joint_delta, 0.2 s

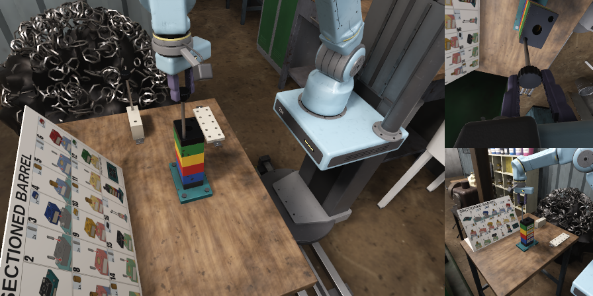R joints -22 31 -11 75 -16 88 45, 602 159 332, -2 6 -100, -88 -48 -2, 28. Torso joints 539. Base. Camera 707 621 667, -29 -63 -72, -93 35 7

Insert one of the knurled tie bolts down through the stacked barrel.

R499508501532522450514492 B500500500
